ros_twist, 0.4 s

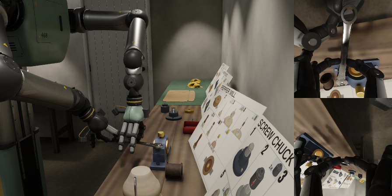R 359 -24 75, 43 40 -81, -88 40 -27, 4, tips 0 -12 129, 23 102 129, 0 10 130, -23 101 131. L 453 -32 79, 0 -6 -100, 24 97 -6, 11, tips 0 16 129, 23 -78 145, 0 -12 132, -23 -78 145. Base. Camera 676 -868 435, -20 96 -21, 98 19 -4

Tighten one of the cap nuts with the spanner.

right_twist: {linear: {x: 0.007, y: 0.021, z: 0.001}, angular: {x: -0.01, y: 0.01, z: -0.11}}
right_gripper: {position: 0.006}
right_thumb: {thumb_x: 0.000, thumb_y: 0.000, thumb_z: 0.000}
right_index: {index_x: 0.000, index_y: 0.000, index_z: 0.000}
right_middle: {middle_x: 0.000, middle_y: 0.000, middle_z: 0.000}
right_ring: {ring_x: 0.000, ring_y: 0.000, ring_z: 0.000}
left_twist: {linear: {x: 0.002, y: 0.010, z: 0.000}, angular: {x: -0.01, y: -0.01, z: -0.11}}
left_gripper: {position: 0.000}
left_thumb: {thumb_x: 0.000, thumb_y: 0.000, thumb_z: 0.000}
left_index: {index_x: 0.000, index_y: 0.000, index_z: 0.000}
left_middle: {middle_x: 0.000, middle_y: 0.000, middle_z: 0.000}
left_ring: {ring_x: 0.000, ring_y: 0.000, ring_z: 0.000}
cmd_vel: {linear: {x: 0.000, y: 0.000}, angular: {z: 0.000}}
